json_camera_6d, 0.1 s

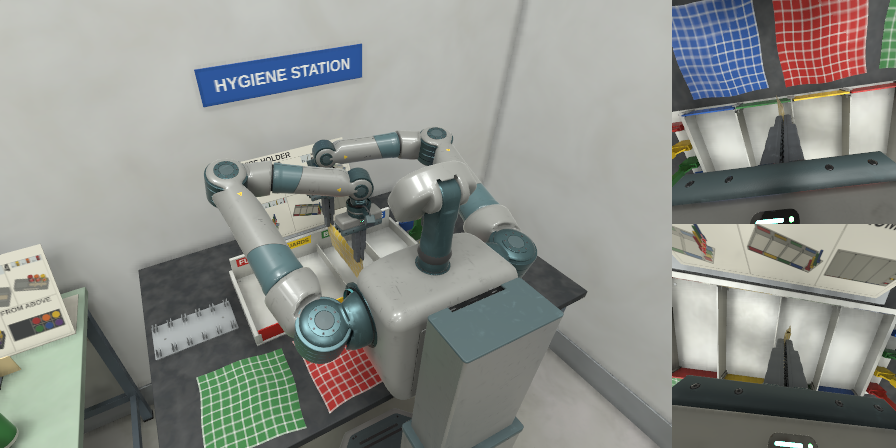R -24 -7 1333, 4 80 60, 89 -30 34, 3. L 70 100 1184, 4 80 60, -89 30 -34, 2. Base. Camera 982, -4 -80 -60
{"right": {"position": [-0.024, -0.007, 1.333], "rotation": [-0.455, -0.520, 0.723, 0.890, -0.303, 0.342], "gripper": 0.003}, "left": {"position": [0.070, 0.100, 1.184], "rotation": [0.450, 0.520, -0.726, -0.892, 0.297, -0.341], "gripper": 0.002}, "base": [0.000, 0.000, 0.000]}

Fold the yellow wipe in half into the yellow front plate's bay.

{"right": {"position": [-0.026, -0.007, 1.334], "rotation": [-0.456, -0.518, 0.724, 0.889, -0.304, 0.342], "gripper": 0.005}, "left": {"position": [0.068, 0.101, 1.185], "rotation": [0.452, 0.518, -0.727, -0.891, 0.298, -0.341], "gripper": 0.001}, "base": [0.000, 0.000, 0.000]}
